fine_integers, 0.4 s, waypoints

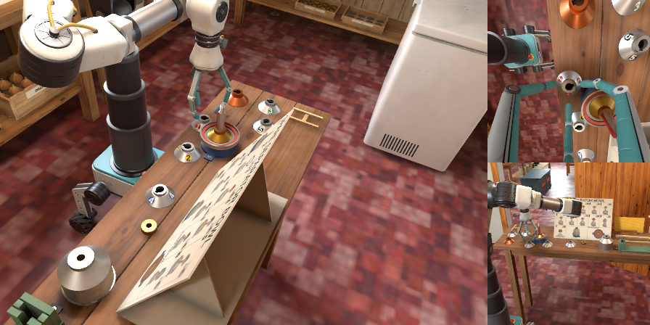R 384 -152 58, 0 0 -100, 81 -59 0, 56, tips 0 -34 200, 29 17 199, -30 17 200. Base. Camera 750 -942 715, -20 69 -70, 92 38 11
38419,-15199,5814,27969,14239,-37,5574,0,-3438,19955,2942,1713,19944,-2977,1719,19953,0,0,0

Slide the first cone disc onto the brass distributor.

38581,-15171,3179,27972,14227,-31,4439,0,-2756,19955,2451,1407,19944,-2471,1404,19954,8,-17,1
